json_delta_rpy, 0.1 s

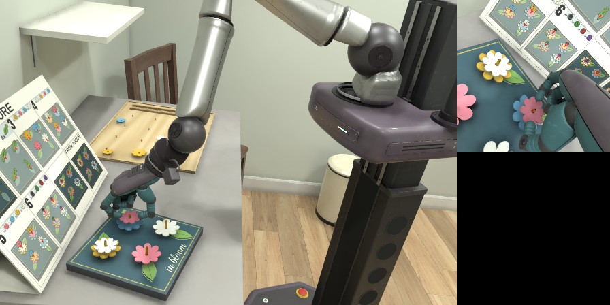R 588 5 860, 0 0 -100, 98 -21 0, 20, tips 17 22 107, 17 70 108, 6 44 68, -10 41 61, -21 40 55. Base. Camera 660 720 1429, -33 -82 -48, -94 31 11

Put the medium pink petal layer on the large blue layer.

{"arm": {"position": {"x": 0.0, "y": 0.0, "z": -0.7}, "grip": 0.17, "thumb": {"thumb_x": -0.1, "thumb_y": -1.9, "thumb_z": 0.8}, "index": {"index_x": -0.4, "index_y": 2.2, "index_z": 0.8}}}
